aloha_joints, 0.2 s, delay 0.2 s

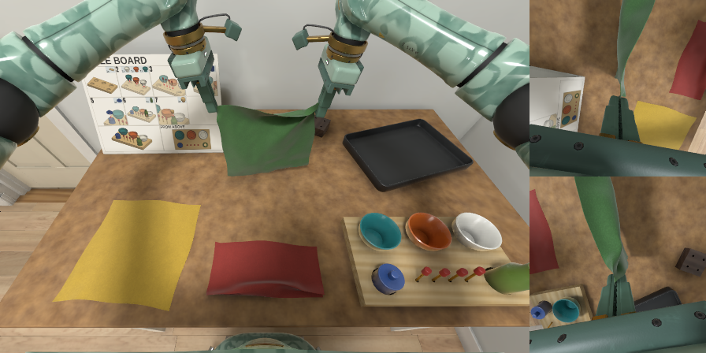R joints 95 23 -74 70 130 -122 -2, 584 -130 243, -1 13 -99, 100 1 -1, 2. L joints 96 22 -72 71 132 -124 2, 579 120 259, -1 -14 -99, -100 0 1, 2. Torso joints 314. Base. Head 0 52. Camera 151 0 543, 62 0 -78, 0 -100 0
[1.674, 0.387, -1.252, 1.233, 2.296, -2.171, 0.035, 0.01, 1.663, 0.403, -1.287, 1.221, 2.268, -2.123, -0.039, 0.01, 0.314, 0.000, 0.000, 0.000, 0.001, 0.901]

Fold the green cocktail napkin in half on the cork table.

[1.732, 0.278, -1.231, 0.975, 2.291, -2.220, -0.079, 0.03, 1.720, 0.294, -1.270, 0.973, 2.272, -2.177, -0.140, 0.03, 0.314, 0.000, 0.000, 0.000, 0.001, 0.901]
